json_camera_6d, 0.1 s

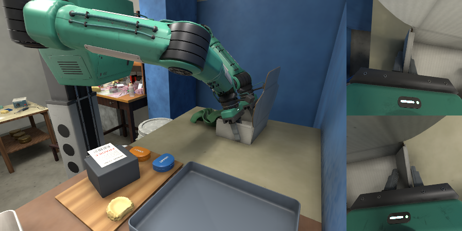R 274 80 781, 33 93 14, -62 32 -71, 34. L 413 22 934, 38 92 6, -63 30 -72, 9. Base. Camera 396, -3 -93 -37
{"right": {"position": [0.274, 0.080, 0.781], "rotation": [0.709, -0.148, -0.690, -0.624, 0.324, -0.711], "gripper": 0.034}, "left": {"position": [0.413, 0.022, 0.934], "rotation": [0.678, -0.239, -0.695, -0.628, 0.304, -0.717], "gripper": 0.009}, "base": [0.000, 0.000, 0.000]}

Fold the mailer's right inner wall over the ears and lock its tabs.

{"right": {"position": [0.272, 0.084, 0.771], "rotation": [0.688, -0.206, -0.696, -0.630, 0.307, -0.713], "gripper": 0.025}, "left": {"position": [0.413, 0.028, 0.937], "rotation": [0.672, -0.256, -0.695, -0.626, 0.305, -0.718], "gripper": 0.007}, "base": [0.000, 0.000, 0.000]}
